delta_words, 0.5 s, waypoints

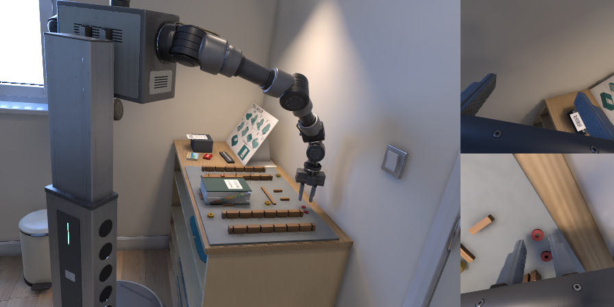R 387 601 1270, -1 100 0, 99 0 -10, 32. L -436 218 1810, 19 49 85, 98 -2 -21, 110. Base. Camera 652, 4 33 94, 99 -12 0

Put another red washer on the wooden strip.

R left 1 down 31 near 2 tipaway 0 L right 0 B500500500
